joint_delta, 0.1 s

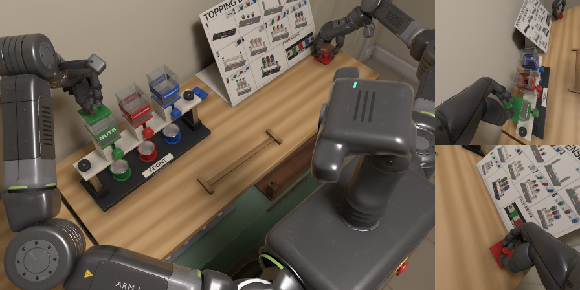R joints 92 74 -94 53 128 -67 -69, 495 -584 26, 0 0 -100, 78 63 0, 19, tips 15 30 124, 23 64 125, 6 63 125, -10 40 66, -21 39 60. L joints 113 39 -72 72 101 -92 -6, 551 207 305, -13 5 -99, -71 69 13, 9, tips 15 -34 124, 23 -57 126, 6 -58 125, -10 -43 56, -22 -42 51. Torso joints 231. Base. Camera -15 331 905, 43 -36 -83, -65 -76 -1

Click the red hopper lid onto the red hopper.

R497499501499502503498492t500504500i500495500m500495500l500500500 L497499498501497501500491t503480493i497513495m500509495r500500500l500500500 B500500500
